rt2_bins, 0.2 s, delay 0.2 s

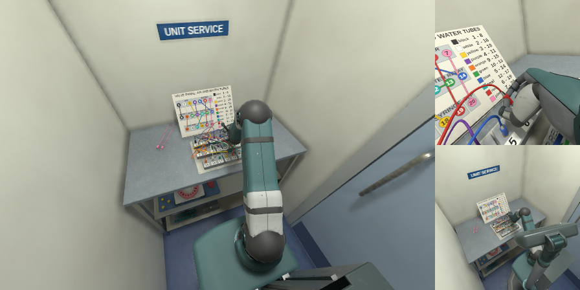R 730 -144 86, 73 38 -57, 46 -89 0, 1, tips 17 35 106, 19 56 108, 6 45 63. Base. Head -19 47. Camera 15 147 740, 65 -22 -73, -32 -95 0

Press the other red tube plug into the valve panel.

0 127 126 113 140 134 121 255 128 127 129 128 129 128 128 128 128 128 128 128 128 128
